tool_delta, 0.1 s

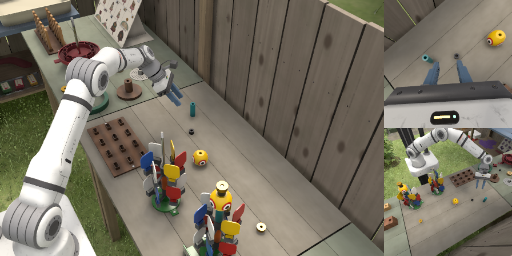R -43 942 1177, 58 81 -7, -13 1 -99, 38. Base. Camera 1939, 1 68 73, 100 -1 0

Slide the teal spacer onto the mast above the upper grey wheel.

R491472507512504485500
